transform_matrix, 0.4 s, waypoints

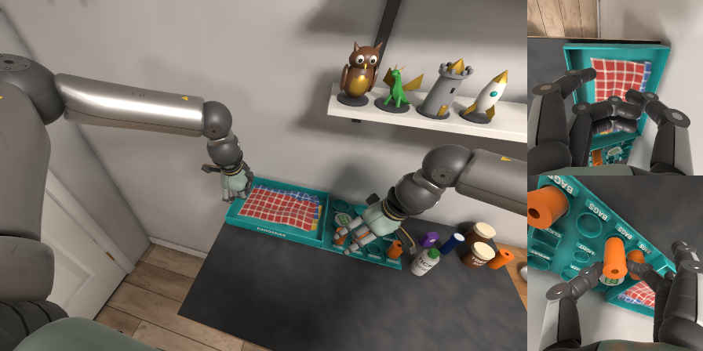R 559 -135 86, 16 16 -97, -70 72 0, 27, tips 0 -23 145, 23 78 145, 0 21 146, -23 78 145. L 578 241 116, 31 0 -95, 95 -1 31, 0, tips 0 22 137, 23 -32 146, 0 20 110, -23 20 110. Base. Camera 134 26 650, 69 22 -69, 31 -95 0
right matrix: -0.698 -0.697 0.162 0.559 -0.680 0.717 0.157 -0.135 -0.226 -0.001 -0.974 0.086; gripper: 0.027; thumb: 0.000 -0.023 0.145; index: 0.023 0.078 0.145; middle: 0.000 0.021 0.146; ring: -0.023 0.078 0.145
left matrix: 0.006 0.950 0.311 0.578 1.000 -0.006 -0.003 0.241 -0.001 0.311 -0.950 0.116; gripper: 0.000; thumb: 0.000 0.022 0.137; index: 0.023 -0.032 0.146; middle: 0.000 0.020 0.110; ring: -0.023 0.020 0.110
base: 0.000 0.000 0.000

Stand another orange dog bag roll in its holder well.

right matrix: -0.699 -0.697 0.163 0.559 -0.679 0.717 0.156 -0.135 -0.226 -0.002 -0.974 0.081; gripper: 0.012; thumb: 0.000 -0.015 0.142; middle: 0.000 0.010 0.142
left matrix: 0.006 0.950 0.311 0.578 1.000 -0.005 -0.004 0.241 -0.002 0.311 -0.950 0.116; thumb: 0.000 0.023 0.137; index: 0.023 -0.033 0.146; ring: -0.023 0.020 0.111
